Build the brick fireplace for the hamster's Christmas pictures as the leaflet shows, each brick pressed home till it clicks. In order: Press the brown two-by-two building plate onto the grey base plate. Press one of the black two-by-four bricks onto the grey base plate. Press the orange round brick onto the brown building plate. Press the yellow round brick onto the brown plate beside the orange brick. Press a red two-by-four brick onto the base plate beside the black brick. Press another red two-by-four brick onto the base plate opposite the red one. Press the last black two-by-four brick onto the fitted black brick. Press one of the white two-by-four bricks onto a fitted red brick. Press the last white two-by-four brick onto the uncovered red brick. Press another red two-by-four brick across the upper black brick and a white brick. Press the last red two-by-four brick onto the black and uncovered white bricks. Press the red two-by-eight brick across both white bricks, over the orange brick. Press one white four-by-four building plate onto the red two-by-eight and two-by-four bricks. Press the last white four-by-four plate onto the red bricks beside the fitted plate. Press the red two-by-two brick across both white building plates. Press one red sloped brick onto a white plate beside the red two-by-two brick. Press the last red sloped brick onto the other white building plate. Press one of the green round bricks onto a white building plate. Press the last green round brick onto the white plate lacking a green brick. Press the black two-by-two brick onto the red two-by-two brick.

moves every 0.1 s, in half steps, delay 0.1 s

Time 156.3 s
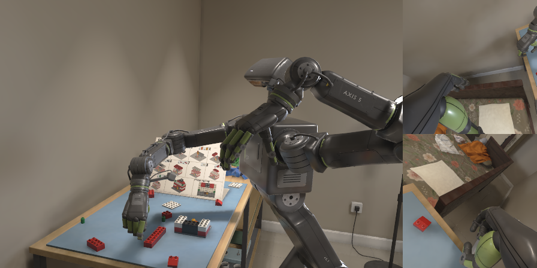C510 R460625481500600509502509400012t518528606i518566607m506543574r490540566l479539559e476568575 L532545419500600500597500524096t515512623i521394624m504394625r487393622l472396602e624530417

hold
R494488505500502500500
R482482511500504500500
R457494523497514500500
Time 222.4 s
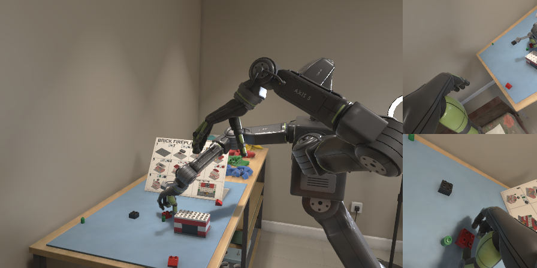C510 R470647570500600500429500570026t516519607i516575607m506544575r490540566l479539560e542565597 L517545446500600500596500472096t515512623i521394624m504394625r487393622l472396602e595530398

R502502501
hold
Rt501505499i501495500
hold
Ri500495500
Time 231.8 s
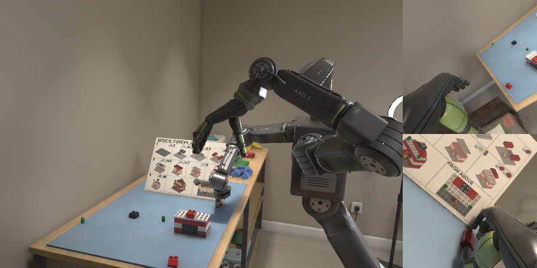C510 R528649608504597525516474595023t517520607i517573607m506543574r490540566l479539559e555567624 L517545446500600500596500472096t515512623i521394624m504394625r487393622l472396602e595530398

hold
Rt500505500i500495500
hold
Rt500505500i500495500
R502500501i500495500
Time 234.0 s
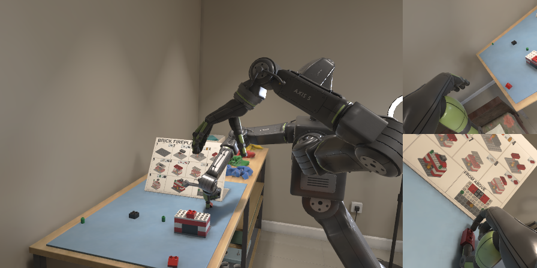C510 R515648603505597526516474595017t516525607i517568608m506544563r490542557l478542551e550568615 L517545446500600500596500472096t515512623i521394624m504394625r487393622l472396602e595530398

Rt500498500i500501500m500500501
Rt500496501i500503500r500499500
Rt500494500i500504499
Ri499506500m500499504r499499504l500499501
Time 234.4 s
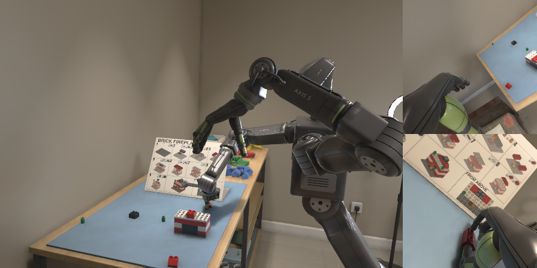C510 R515649602504597525515474595021t516522607i517571608m506544564r490541557l478542551e549568614 L517545446500600500596500472096t515512623i521394624m504394625r487393622l472396602e595530398

R502498501i499504500m500500506r500499504l501498505
Rm500500506r500502505l500499504
R502496501m500500506r500500505l500499502
R502486501497500500500r500499504l500500502
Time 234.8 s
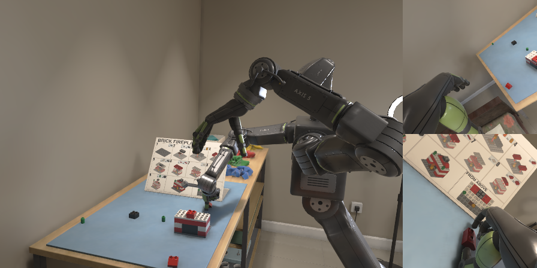C510 R514649602504597525515474595026t516519607i516575607m506544570r490541561l478540555e549568614 L517545446500600500596500472096t515512623i521394624m504394625r487393622l472396602e595530398

R503474502492500501500i500499500m500500503r500499503
R504472505482498504500r500500502
R505476504472496504500l500500502
R503476502469494504500
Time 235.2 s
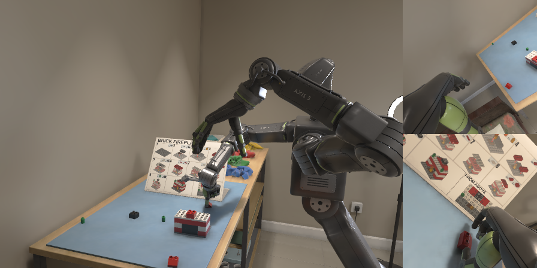C510 R514645602503598519515481597026t516519607i516575607m506544574r490540565l478540557e551565619 L517545446500600500596500472096t515512623i521394624m504394625r487393622l472396602e595530398

R503480502472494504500
R502488501483498502500l501500501
hold
hold
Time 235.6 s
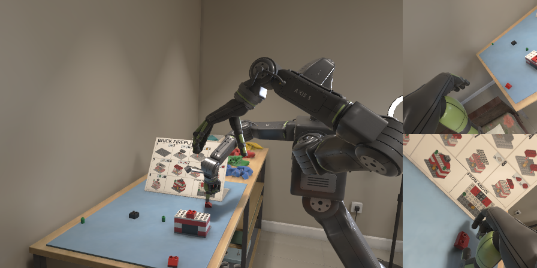C510 R515641602500600500512500599026t516519607i516575607m506544574r490540566l479540559e557561628 L517545446500600500596500472096t515512623i521394624m504394625r487393622l472396602e595530398

R502498501l500499501
R503500502500498500500
R506516505500492500500
R508530503500488500500e502506501
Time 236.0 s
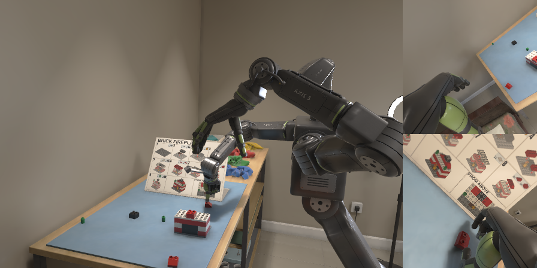C510 R514642602500600500511500599026t516519607i516575607m506544574r490540566l479539560e557561628 L517545446500600500596500472096t515512623i521394624m504394625r487393622l472396602e595530398

R505532504500492503500
R502526501500496503500
R502516501
hold
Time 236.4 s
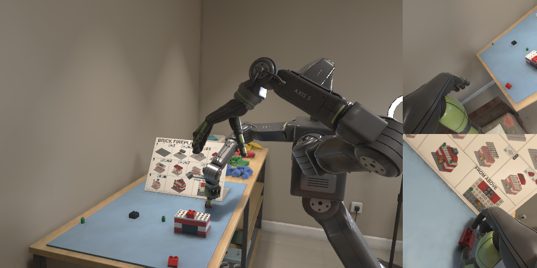C510 R515649602500600500505500600026t516519607i516575607m506544574r490540566l479539560e557564627 L517545446500600500596500472096t515512623i521394624m504394625r487393622l472396602e595530398

hold
R504498501t501505500i501495500
hold
Ri501495500
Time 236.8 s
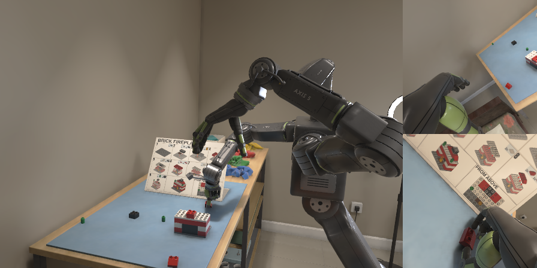C510 R515649602499600500505500600022t516521607i517572608m506544574r490540566l479539560e557564627 L517545446500600500596500472096t515512623i521394624m504394625r487393622l472396602e595530398

Ri500495500
Ri500495500
Ri499500500
Rt500501499i500499499l500500499
Rt500504498i501497498m500500497r500500497l501500498
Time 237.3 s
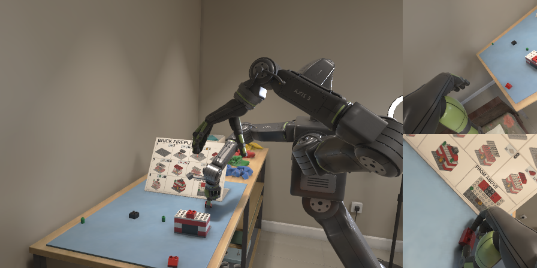C510 R515649602499600500505500600018t517523607i517567608m506544574r490540566l479539560e557564627 L517545446500600500596500472096t515512623i521394624m504394625r487393622l472396602e595530398

Rt500505498i501494497l501500497
Ri501495498m500500497r500500497
Rt500505499i501493498m500500497r500500497l501500497
Rm500500497r500500497
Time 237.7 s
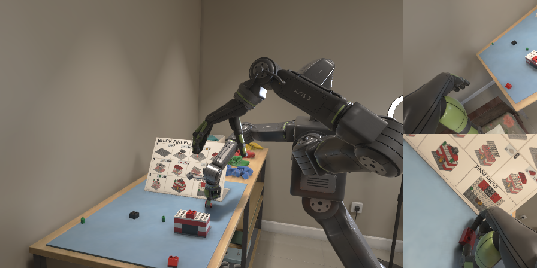C510 R515649602499600500505500600016t517525606i517567607m506544571r490540563l479539557e557564627 L517545446500600500596500472096t515512623i521394624m504394625r487393622l472396602e595530398

Rm500500497r500500497l500500498
R502496501m500500497r500500497l500500498
R502486501500496500500
R500474500500490500500m500500497r500501497l500501498
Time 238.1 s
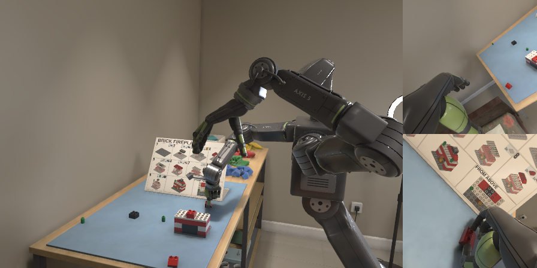C510 R515649602499600500505500600016t517525607i517567607m507544567r490540560l479539554e557564627 L517545446500600500596500472096t515512623i521394624m504394625r487393622l472396602e595530398

R500468497500482500500
R499468492500472500500m500500497
R498470486500466500500
R495470484500464500500m500501498r499501499l500501499e500470503
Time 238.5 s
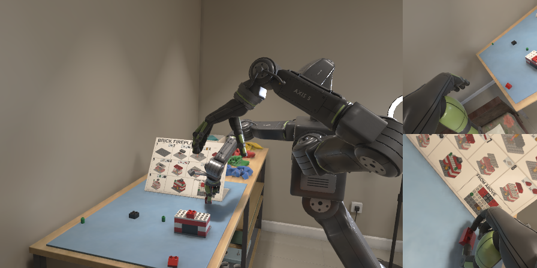C510 R515643601500600500492500600016t517525607i517567607m507544564r490541557l479540552e558560629 L517545446500600500596500472096t515512623i521394624m504394625r487393622l472396602e595530398

R493474480498464499500
R491476478498464499500
R493480477500464500500r500502499l500501499
R491480476500464500500
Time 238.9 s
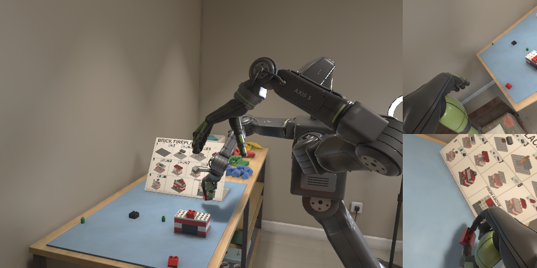C510 R513637596500600500465500594016t517525607i517567607m507545562r490542556l478541551e558554630 L517545446500600500596500472096t515512623i521394624m504394625r487393622l472396602e595530398

R491482473500464500500
R491482473500464500500
R491484473499464502500e498480496
R491484473499462502500
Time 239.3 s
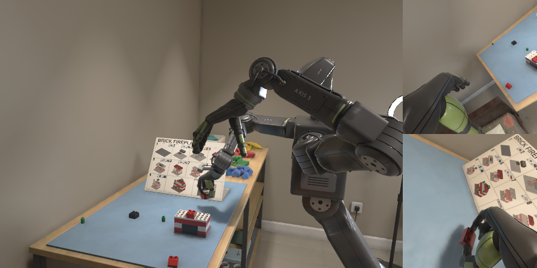C510 R511633591500600500441500581016t517525607i517567607m507545562r490543556l478542550e558551630 L517545446500600500596500472096t515512623i521394624m504394625r487393622l472396602e595530398

R491482473500464500500
R491484473500464500500
R491484473500464500500
R492484474500464500500
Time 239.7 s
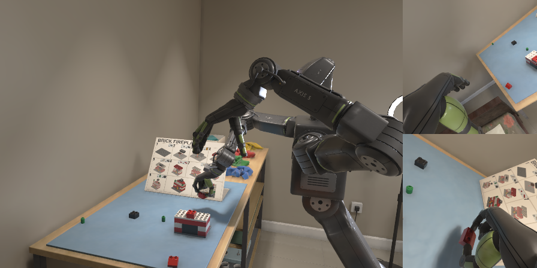C510 R508630584500600500421500561016t517525607i517567607m507545562r490543556l478542550e559547631 L517545446500600500596500472096t515512623i521394624m504394625r487393622l472396602e595530398

R491482473497464500500e504482501
R491482473497464500500
R491484473500464500500
R489484474500464500500
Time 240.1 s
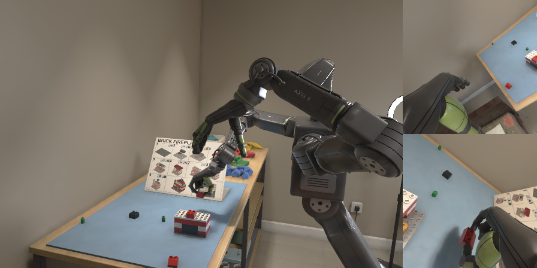C510 R506627578500600500407500537016t517525607i517567607m507545562r490543556l478542550e560544631 L517545446500600500596500472096t515512623i521394624m504394625r487393622l472396602e595530398

R489486472500464500500
R489486472500464500500e500482497
R489488472500464500500
R492490471500464500500
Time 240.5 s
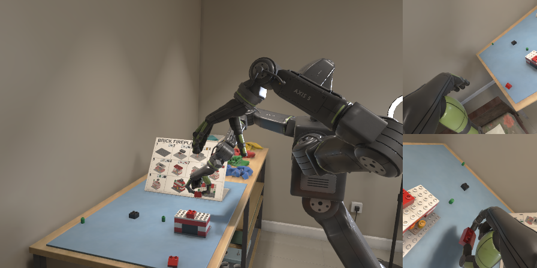C510 R503624571500600500401500510016t517525607i517567607m507545562r490543556l478542550e560541631 L517545446500600500596500472096t515512623i521394624m504394625r487393622l472396602e595530398

R490492470499464502500
R490492470499464502500
R490494470500464500500e491484486
R489494472500464500500
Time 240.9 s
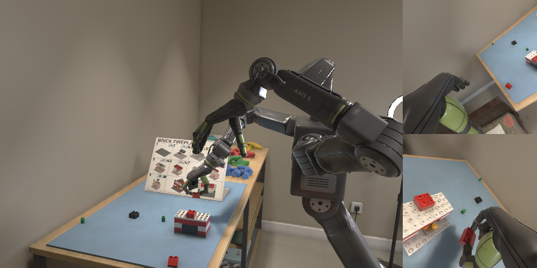C510 R500623565500600500401500483016t517525607i517567607m507545562r490543556l478542550e559540629 L517545446500600500596500472096t515512623i521394624m504394625r487393622l472396602e595530398

R490496470498464499500
R490498470498464499500
R490498470500464500500
R490498470500464500500e483490472
